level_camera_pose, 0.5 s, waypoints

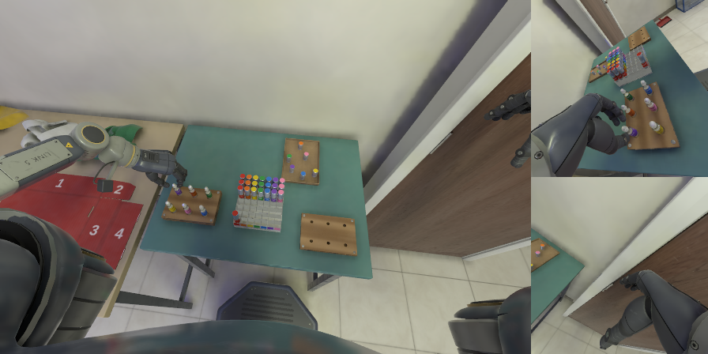R 466 344 298, 0 100 0, 12 0 99, 96, tips 15 -12 123, 21 106 124, 4 106 125, -13 107 122, -28 104 102. L -279 602 340, 0 100 0, -97 0 -23, 20, tips 15 -29 125, 24 -65 125, 6 -65 125, -10 -40 64, -21 -39 59. Base. Head 7 59. Camera 1555, 0 86 51, 100 0 0
R616586325500600500512500599096t500500500i500500500m500500500r500500500l500500500 L430651335500600500403500477020t500500500i500500500m500500500r500500500l500500500 B500500500 E500500

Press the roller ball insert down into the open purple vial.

L434648336500600500403500477021r500500501l500500499 E496496
